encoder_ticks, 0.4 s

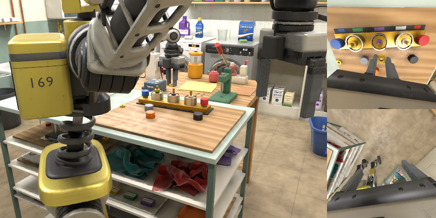R joints -9 124 21 117 -56 83 -146, 342 -317 314, 0 0 -100, 0 -100 0, 110. L joints 69 75 -70 84 85 -89 38, 429 481 135, 0 -1 -100, 49 -87 1, 24. Torso joints 485. Base. Camera -26 -730 482, 31 89 -34, 95 -33 0
1948,3458,2289,3383,1415,2995,391,110,2835,2901,1248,3006,3018,1035,2480,24,485,0,0,2048

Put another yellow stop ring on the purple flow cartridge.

1948,3458,2289,3383,1415,2995,391,110,2838,2856,1253,2888,2999,1039,2405,0,485,0,0,2048
